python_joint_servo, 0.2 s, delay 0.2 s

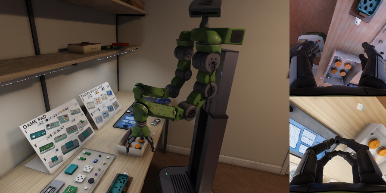R joints -25 -7 32 82 127 138 46, 434 -37 92, 0 -1 -100, -27 96 -1, 11, tips 18 -13 146, 18 14 146, -18 5 143, -18 -7 143. L joints 20 -10 41 79 56 -142 -146, 445 331 116, 0 -1 -100, 100 -2 0, 125, tips 18 71 147, 18 -70 147, -18 -70 147, -18 71 147. Torso joints 802. Base. Camera 515 1130 730, -10 -93 -35, -100 9 3
right.servo_j([-0.432, -0.114, 0.561, 1.435, 2.216, 2.407, 0.811])
right.gripper.move(0.011)
right.move_thumb(0.018, -0.013, 0.146)
right.move_index(0.018, 0.014, 0.146)
right.move_middle(-0.018, 0.005, 0.143)
right.move_ring(-0.018, -0.007, 0.143)
left.servo_j([0.354, -0.177, 0.714, 1.386, 0.975, -2.479, -2.546])
left.gripper.move(0.125)
left.move_thumb(0.018, 0.071, 0.147)
left.move_index(0.018, -0.070, 0.147)
left.move_middle(-0.018, -0.070, 0.147)
left.move_ring(-0.018, 0.071, 0.147)
torso.move(0.802)
base.move(0.000, 0.000, 0.000)

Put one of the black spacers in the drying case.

right.servo_j([-0.675, 0.049, 0.503, 1.322, 2.229, 2.399, 0.944])
right.gripper.move(0.000)
right.move_thumb(0.018, -0.003, 0.142)
right.move_index(0.018, -0.003, 0.139)
right.move_middle(-0.018, -0.004, 0.140)
right.move_ring(-0.018, 0.002, 0.140)
left.servo_j([0.355, -0.178, 0.714, 1.386, 0.976, -2.479, -2.547])
left.move_middle(-0.018, -0.070, 0.146)
left.move_ring(-0.018, 0.070, 0.147)
